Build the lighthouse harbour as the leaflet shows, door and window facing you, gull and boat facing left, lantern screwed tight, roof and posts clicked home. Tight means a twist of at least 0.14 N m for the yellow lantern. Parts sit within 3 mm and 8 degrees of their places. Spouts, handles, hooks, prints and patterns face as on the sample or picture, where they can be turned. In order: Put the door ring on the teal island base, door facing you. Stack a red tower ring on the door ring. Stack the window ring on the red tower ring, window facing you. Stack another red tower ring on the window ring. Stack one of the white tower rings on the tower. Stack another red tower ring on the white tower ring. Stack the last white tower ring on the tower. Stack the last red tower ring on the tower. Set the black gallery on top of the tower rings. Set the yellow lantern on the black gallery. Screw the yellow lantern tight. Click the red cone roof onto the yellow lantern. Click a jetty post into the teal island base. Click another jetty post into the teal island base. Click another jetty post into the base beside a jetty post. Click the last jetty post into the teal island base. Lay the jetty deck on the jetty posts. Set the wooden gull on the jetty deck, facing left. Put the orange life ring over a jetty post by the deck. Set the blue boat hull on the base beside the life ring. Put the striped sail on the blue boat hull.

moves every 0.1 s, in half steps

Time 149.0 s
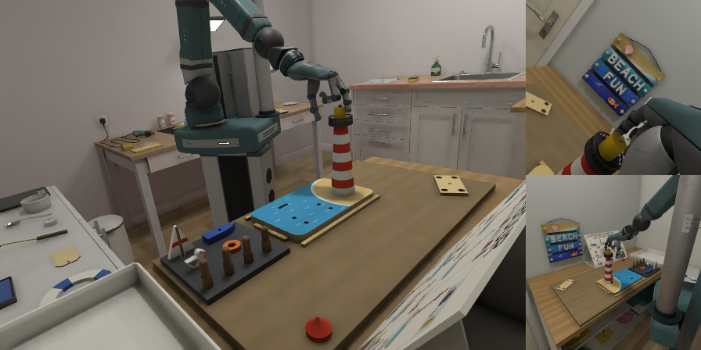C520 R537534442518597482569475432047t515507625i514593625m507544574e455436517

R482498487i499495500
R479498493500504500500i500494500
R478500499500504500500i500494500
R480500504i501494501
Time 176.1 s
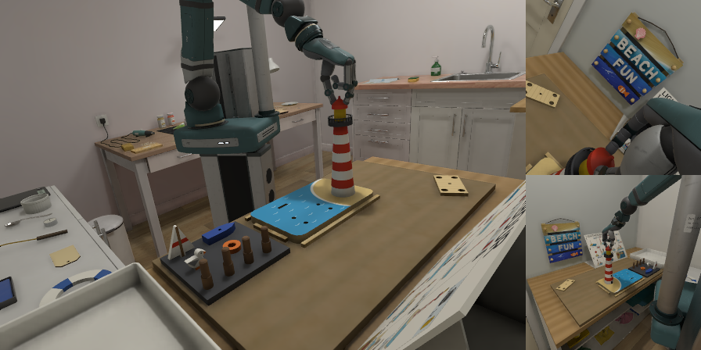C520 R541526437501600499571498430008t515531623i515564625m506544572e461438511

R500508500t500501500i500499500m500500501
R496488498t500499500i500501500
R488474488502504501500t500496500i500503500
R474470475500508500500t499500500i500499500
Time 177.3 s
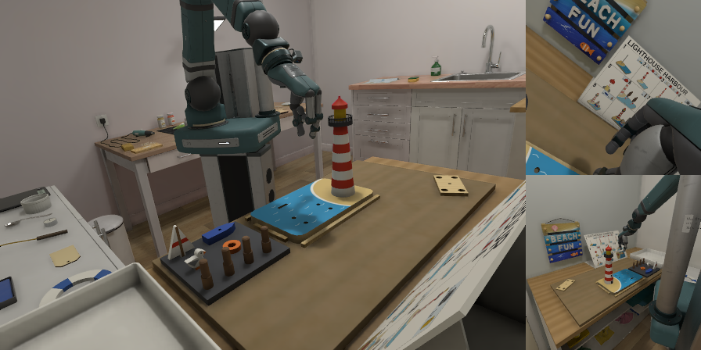C520 R519537413500600500551500414011t515528624i516565625m506544574e461440500

R438560438499516502500
R438560438499516502500
R438560438498516499500
R438560438498516499500
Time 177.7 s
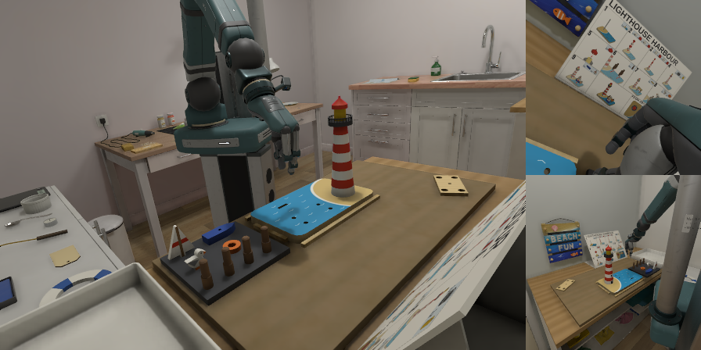C520 R506550400500600501540501408011t515528624i516565625m506544574e463445488

R437558440500516500500
R441556442500514500500
R450548451497510501500
R461536465497508501500
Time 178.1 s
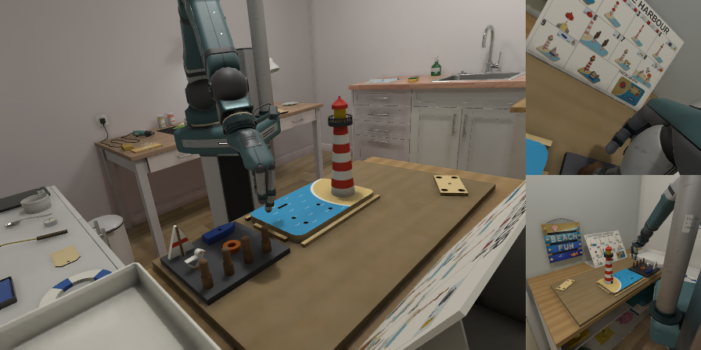C520 R493564386500600500529500404011t515528624i516565625m506544574e462452476

R478518481
R490504493
hold
hold
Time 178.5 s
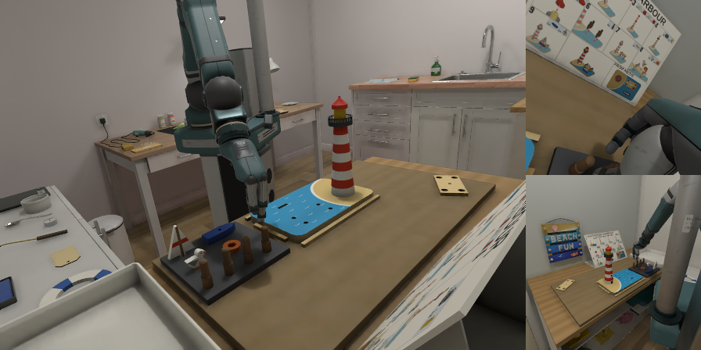C520 R490566384500600500527500404011t515528624i516565625m506544574e461454473

R506518501
R512536499
R510542498500498500500
R505534498
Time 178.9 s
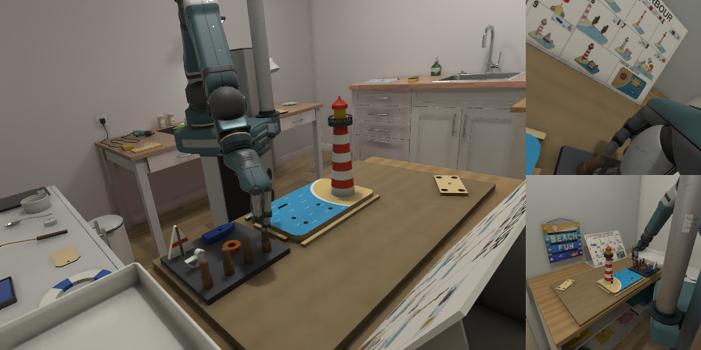C520 R491571384500600500527500404011t515528624i516565625m506544574e463457470

R502520501
hold
hold
Rt501505500i500496500
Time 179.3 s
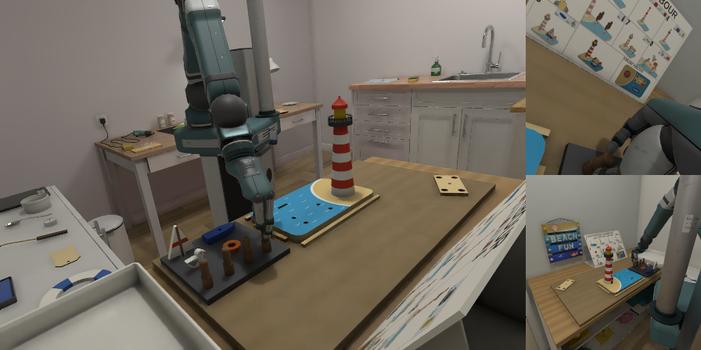C520 R492575383500600500528500404011t515528624i516565625m506544574e463458468

hold
Rt500505500i500496500
Rt500505500i500495500
Rt500504500
